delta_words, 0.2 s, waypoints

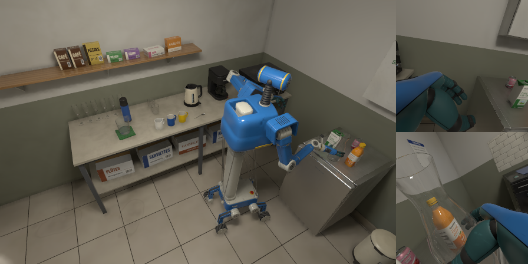R 1161 1302 1276, 85 33 41, 44 -3 -90, 94, tips 14 -13 123, 19 97 126, 2 96 126. L 798 1173 1708, 50 64 -58, -75 0 -66, 34, tips 15 -23 124, 22 -71 125, 4 -71 125. Base. Camera 1433, 1 66 75, 100 -1 0

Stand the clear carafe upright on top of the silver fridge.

R right 19 down 19 away 10 ccw 1 close 15t503534505i500477502m502480498 L left 2 tipaway 0t500500500i500499499m500500500 B500500500
